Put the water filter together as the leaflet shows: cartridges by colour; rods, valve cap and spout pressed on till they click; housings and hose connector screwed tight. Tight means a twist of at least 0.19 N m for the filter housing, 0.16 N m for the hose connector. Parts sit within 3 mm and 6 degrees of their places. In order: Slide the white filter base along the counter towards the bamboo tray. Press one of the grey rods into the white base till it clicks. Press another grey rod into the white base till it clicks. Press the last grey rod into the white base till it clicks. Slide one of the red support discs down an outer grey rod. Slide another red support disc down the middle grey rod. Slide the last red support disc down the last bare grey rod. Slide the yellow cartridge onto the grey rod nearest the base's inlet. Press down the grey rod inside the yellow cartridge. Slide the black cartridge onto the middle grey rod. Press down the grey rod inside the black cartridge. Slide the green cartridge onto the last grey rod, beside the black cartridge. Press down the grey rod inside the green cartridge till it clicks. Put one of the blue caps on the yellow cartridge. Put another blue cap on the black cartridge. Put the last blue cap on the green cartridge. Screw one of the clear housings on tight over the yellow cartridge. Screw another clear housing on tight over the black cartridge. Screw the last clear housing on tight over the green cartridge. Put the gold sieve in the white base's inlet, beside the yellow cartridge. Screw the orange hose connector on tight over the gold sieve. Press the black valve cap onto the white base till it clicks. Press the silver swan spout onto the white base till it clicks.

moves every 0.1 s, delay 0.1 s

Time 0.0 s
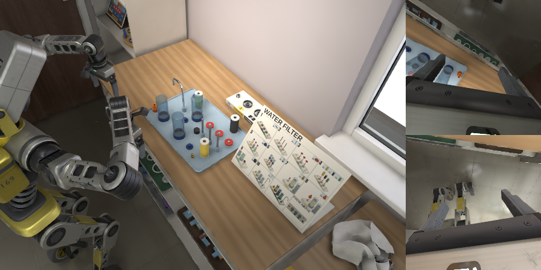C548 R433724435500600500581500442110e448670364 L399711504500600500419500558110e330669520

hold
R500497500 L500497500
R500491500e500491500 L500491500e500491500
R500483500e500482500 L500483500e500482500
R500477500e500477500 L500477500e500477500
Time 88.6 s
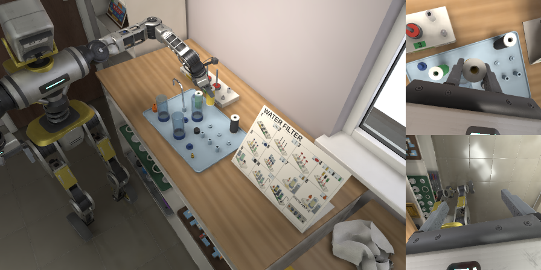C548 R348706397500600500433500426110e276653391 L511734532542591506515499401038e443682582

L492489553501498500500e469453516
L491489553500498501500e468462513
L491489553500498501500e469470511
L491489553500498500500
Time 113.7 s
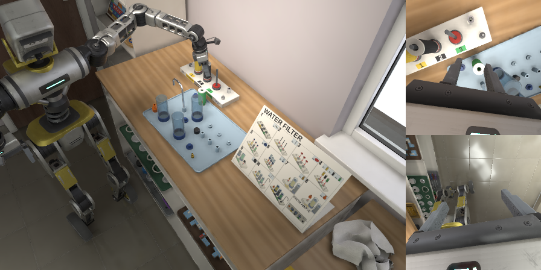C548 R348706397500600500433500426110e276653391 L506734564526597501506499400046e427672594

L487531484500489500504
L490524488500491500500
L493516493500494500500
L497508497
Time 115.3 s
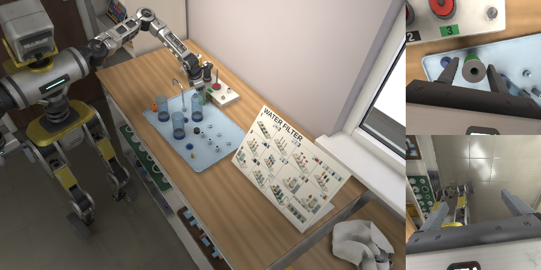C548 R348706397500600500433500426110e276653391 L501761557525597506525500403058e434675590

hold
hold
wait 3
L500496500
L501490501
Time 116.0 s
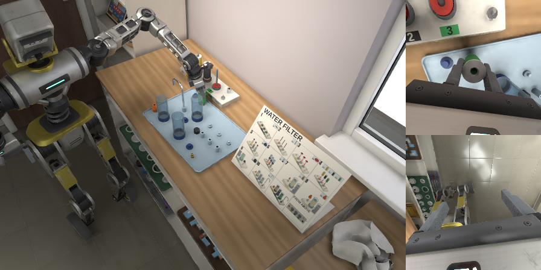C548 R348706397500600500433500426110e276653391 L501761557525597506525500403039e434675590

L503475503500499500500
L505462507500498500500
L510454513500496500500e491498506
L514452519500495500500
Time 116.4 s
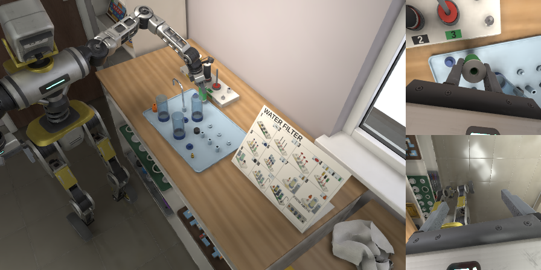C548 R348706397500600500433500426110e276653391 L502751558525597506526500403039e431673591

L516452522500495500500
L517454523501495500500
L518456523500495500500
L519461525500495500500
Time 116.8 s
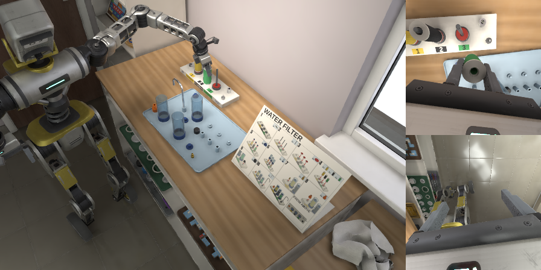C548 R348706397500600500433500426110e276653391 L508731567524597508533500406039e430673593

L523472530501495500500
L525486532501495500500
L518500523
L509508512501498499500
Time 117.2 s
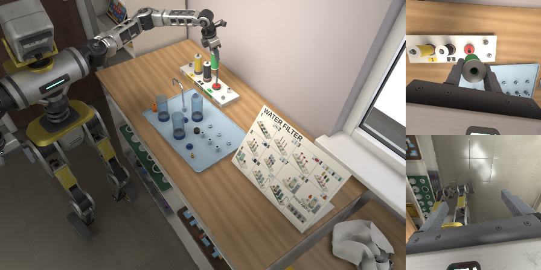C548 R348706397500600500433500426110e276653391 L518718579523597510540500408039e435676589

hold
L500502501
hold
hold
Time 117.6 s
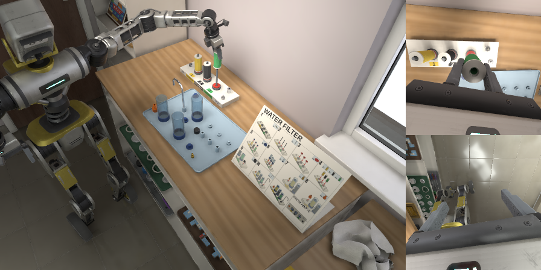C548 R348706397500600500433500426110e276653391 L520720583523597511542500409039e436676588

L500505499
L499509499
L499511499500500499500
L500511500
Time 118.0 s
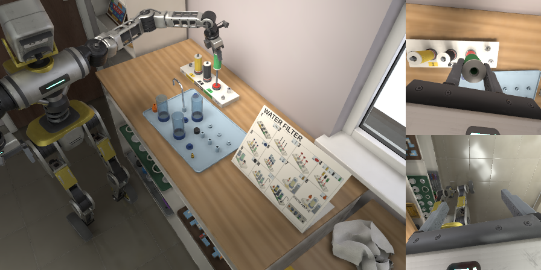C548 R348706397500600500433500426110e276653391 L520723582523597511542501409039e436676588

L500514500
L500519500
L500526500
L500531500
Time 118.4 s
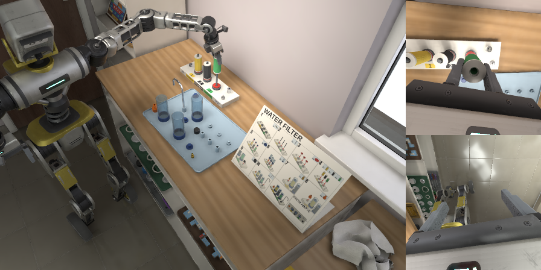C548 R348706397500600500433500426110e276653391 L520729582524596511542500409039e436676589

L500534500
L500533500
L499528500
L499522500
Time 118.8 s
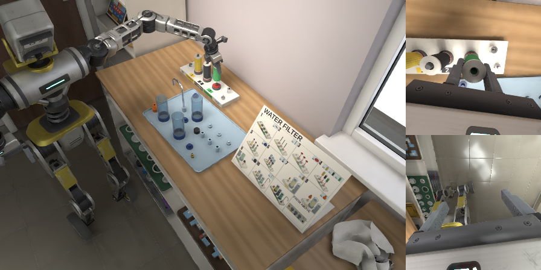C548 R348706397500600500433500426110e276653391 L520744582524596511542500409039e437677588

L500514500
L500507500
L500502500
hold
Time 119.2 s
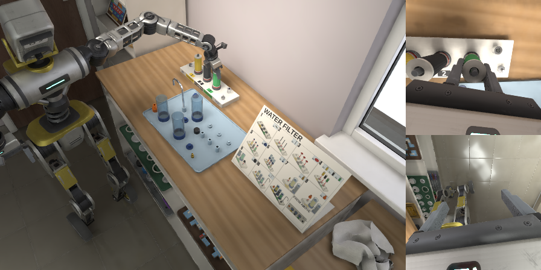C548 R348706397500600500433500426110e276653391 L520751582524596511542500409039e438678587

L500500500
hold
L500500500500500500515
hold
hold
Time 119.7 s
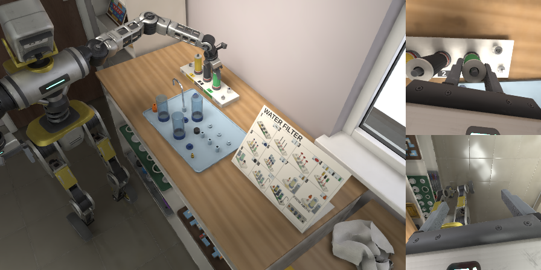C548 R348706397500600500433500426110e276653391 L520751582524596511542500409054e438678587

hold
L500499500500500501500
L500491500498500505500
L499482500496500509500
L499476499494500512500
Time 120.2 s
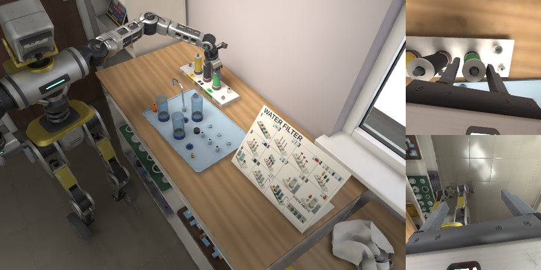C548 R348706397500600500433500426110e276653391 L520749582521597510542500409054e439679586

L499474499494500514500
L499478499495500512500
L498486499496500508500
L498493500
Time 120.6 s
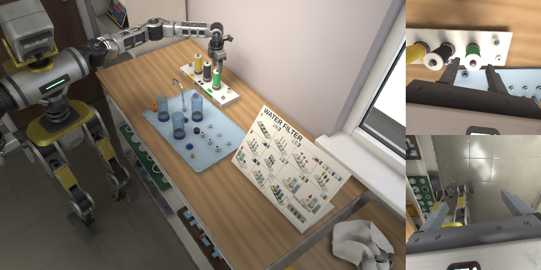C548 R348706397500600500433500426110e276653391 L520739582503600502542500409054e445684579

L499498500500500501500
L500500500
L501500500500500500460
L500500500500500500460
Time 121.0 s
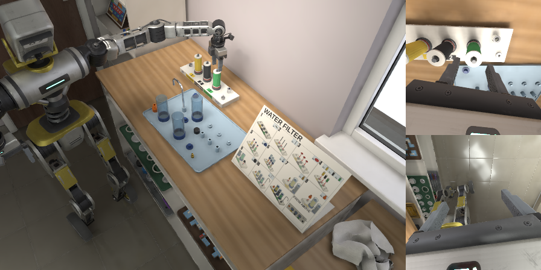C548 R348706397500600500433500426110e276653391 L519737582500600500542500409054e447684577

L500500500500500500460
L500500500500500500479
hold
hold
